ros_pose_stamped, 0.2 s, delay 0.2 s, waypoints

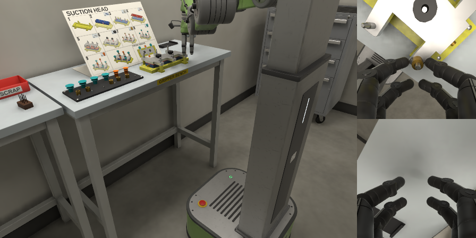R 573 -279 954, 0 0 -100, -64 77 0, 33, tips 19 -24 147, 18 25 147, -18 24 147, -18 -24 147. L 430 -88 919, 0 0 -100, 63 -78 0, 23, tips 18 20 146, 18 -19 146, -18 -11 144, -18 11 144. Base. Camera -378 822 1258, 60 -62 -51, -73 -69 -2
right_pose: {position: {x: 0.5733, y: -0.2790, z: 0.9543}, orientation: {x: -0.342, y: 0.940, z: 0.000, w: 0.001}}
right_gripper: {position: 0.0332}
right_thumb: {thumb_x: 0.0185, thumb_y: -0.0245, thumb_z: 0.1469}
right_index: {index_x: 0.0184, index_y: 0.0248, index_z: 0.1468}
right_middle: {middle_x: -0.0184, middle_y: 0.0240, middle_z: 0.1468}
right_ring: {ring_x: -0.0184, ring_y: -0.0240, ring_z: 0.1466}
left_pose: {position: {x: 0.4297, y: -0.0885, z: 0.9187}, orientation: {x: -0.943, y: -0.332, z: 0.000, w: 0.001}}
left_gripper: {position: 0.0227}
left_thumb: {thumb_x: 0.0184, thumb_y: 0.0197, thumb_z: 0.1464}
left_index: {index_x: 0.0184, index_y: -0.0191, index_z: 0.1463}
left_middle: {middle_x: -0.0184, middle_y: -0.0112, middle_z: 0.1435}
left_ring: {ring_x: -0.0184, ring_y: 0.0113, ring_z: 0.1435}
base: {forward: 0.0000, left: 0.0000, turn_left: 0.000}

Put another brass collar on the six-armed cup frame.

right_pose: {position: {x: 0.5734, y: -0.2792, z: 0.9542}, orientation: {x: -0.342, y: 0.940, z: -0.001, w: 0.001}}
right_gripper: {position: 0.0331}
right_index: {index_x: 0.0184, index_y: 0.0247, index_z: 0.1469}
right_middle: {middle_x: -0.0184, middle_y: 0.0239, middle_z: 0.1468}
right_ring: {ring_x: -0.0184, ring_y: -0.0243, ring_z: 0.1467}
left_pose: {position: {x: 0.4301, y: -0.0892, z: 0.9210}, orientation: {x: -0.942, y: -0.336, z: -0.004, w: -0.003}}
left_gripper: {position: 0.0237}
left_thumb: {thumb_x: 0.0184, thumb_y: 0.0185, thumb_z: 0.1465}
left_index: {index_x: 0.0184, index_y: -0.0199, index_z: 0.1463}
left_middle: {middle_x: -0.0184, middle_y: -0.0189, middle_z: 0.1457}
left_ring: {ring_x: -0.0184, ring_y: 0.0190, ring_z: 0.1456}
base: {forward: -0.0001, left: 0.0000, turn_left: 0.000}
